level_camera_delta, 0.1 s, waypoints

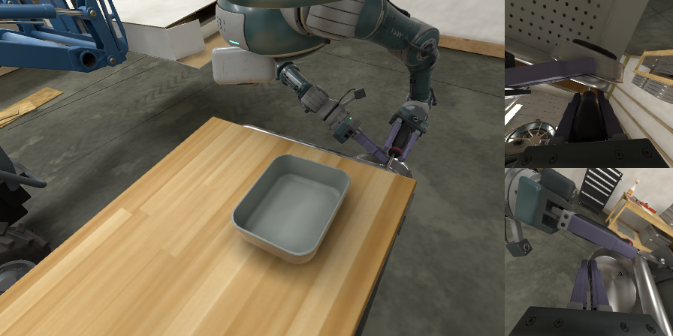R 260 552 564, 68 50 -54, -42 -35 -84, 5. L 264 498 525, -56 -1 -83, 74 44 -50, 32. Camera 1395, -9 69 72, 99 14 0

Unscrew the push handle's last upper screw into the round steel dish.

R499500499500501500496 L498498497535502553468
